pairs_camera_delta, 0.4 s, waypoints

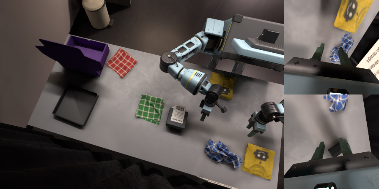R 372 129 1207, -4 67 74, -48 64 -61, 47. L 630 215 1173, -9 64 76, -22 74 -64, 47. Base. Camera 2142, -4 -30 -95

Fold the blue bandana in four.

R: position x=+10 y=+15 z=-11 rotation rx=-3.8 ry=+21.0 rz=+17.0 grip=-3 | L: position x=-4 y=+24 z=-3 rotation rx=+2.9 ry=-4.3 rz=-4.2 | base forward=+0 left=+0 turn_left=+0.0
